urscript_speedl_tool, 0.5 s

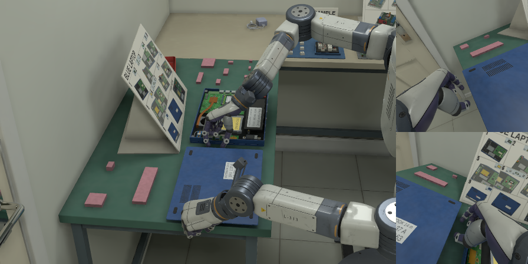R 22 911 1418, -13 93 -33, -99 -9 14, 16, tips 15 25 124, 15 69 125, 6 43 74, -10 40 66, -22 39 60. L -30 910 1039, -3 94 35, 99 8 -13, 16, tips 15 -25 124, 15 -69 125, 6 -43 74, -10 -40 66, -21 -39 59. Base. Camera 929, -2 52 85, 100 4 0

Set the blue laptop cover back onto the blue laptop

speedl(in_tool([0.027, 0.001, 0.010, 0.00, 0.00, 0.00]), a=5) # right
rq_move(212) # right
set_thumb([0.000, 0.000, 0.000]) # right
set_index([0.000, 0.000, 0.000]) # right
set_middle([0.000, 0.000, 0.000]) # right
set_ring([0.000, 0.000, 0.000]) # right
set_little([0.000, 0.000, 0.000]) # right
speedl(in_tool([0.028, 0.000, 0.011, 0.00, 0.00, 0.00]), a=5) # left
rq_move(211) # left
set_thumb([0.000, 0.000, 0.000]) # left
set_index([0.000, 0.000, 0.000]) # left
set_middle([0.000, 0.000, 0.000]) # left
set_ring([0.000, 0.000, 0.000]) # left
set_little([0.000, 0.000, 0.000]) # left
set_base([0.000, 0.000, 0.000])
